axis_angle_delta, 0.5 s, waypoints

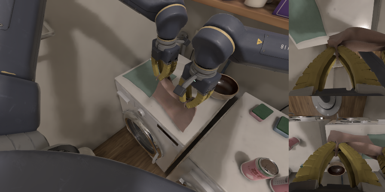R 412 -23 235, 1 0 -100, 56 83 1, 5. L 503 108 237, 0 0 -100, -56 -83 -1, 2. Head 21 52. Camera 90 27 628, 57 22 -79, 36 -93 0

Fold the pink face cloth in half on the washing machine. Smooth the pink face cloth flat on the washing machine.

right position: -1.3 0.9 -0.1; rotation: 0.08 0.99 0.08 0.3; gripper: 0.7
left position: -1.3 0.9 -0.1; rotation: 0.03 0.99 0.12 0.3; gripper: 0.2
